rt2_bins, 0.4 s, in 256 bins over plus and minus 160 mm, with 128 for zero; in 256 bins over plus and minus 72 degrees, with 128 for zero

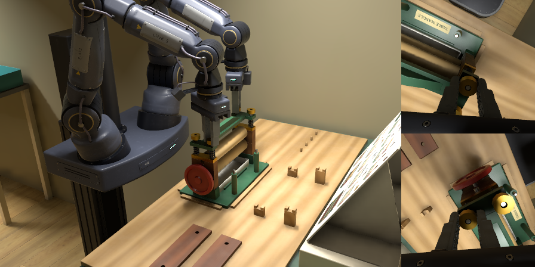R 451 -126 204, 0 0 -100, -91 41 0, 23. L 402 105 204, 0 0 -100, -35 94 0, 23. Base. Camera 995 -989 691, -50 76 -42, 84 54 -5

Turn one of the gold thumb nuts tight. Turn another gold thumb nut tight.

0 128 128 128 128 128 43 227 128 128 128 128 128 43 227 128 128 128
